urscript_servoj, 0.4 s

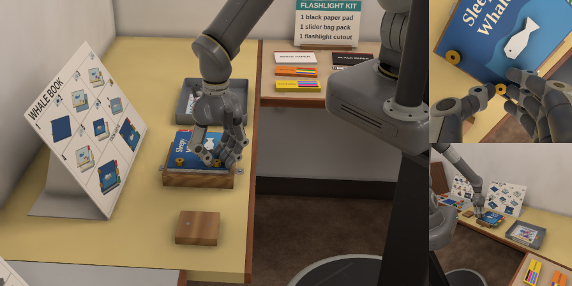R joints -98 41 -44 124 40 42 103, 281 378 78, 0 0 -100, -12 -99 0, 15, tips 0 -20 175, 30 17 177, 0 19 178, -30 17 177. Torso joints 757. Base. Camera -636 1039 804, 69 -50 -52, -59 -81 -1
servoj([-1.7081, 0.7087, -0.7684, 2.1580, 0.6945, 0.7258, 1.8027])
rq_move(229)
set_thumb([0.000, -0.020, 0.175])
set_index([0.030, 0.017, 0.177])
set_middle([0.000, 0.019, 0.178])
set_ring([-0.030, 0.017, 0.177])
set_torso([0.757])
set_base([0.000, 0.000, 0.0000])

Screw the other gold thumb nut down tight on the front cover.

servoj([-1.7968, 0.7752, -0.8796, 2.1581, 0.7907, 0.8102, 2.1940])
rq_move(218)
set_thumb([0.000, -0.023, 0.175])
set_index([0.030, 0.020, 0.177])
set_middle([0.000, 0.022, 0.178])
set_ring([-0.030, 0.020, 0.177])
set_base([0.000, 0.000, 0.0001])
